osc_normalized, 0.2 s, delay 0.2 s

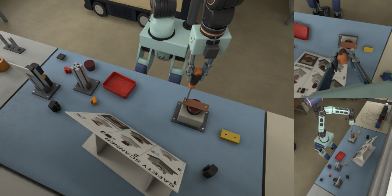R 395 247 1095, 1 0 -100, -40 92 0, 31. Base. Camera 828 237 1573, -49 -20 -84, -37 93 0

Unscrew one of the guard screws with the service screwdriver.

[-0.007, -0.012, 0.000, 0.004, -0.011, 0.642, 1.00, 0.000, 0.000, 0.000]
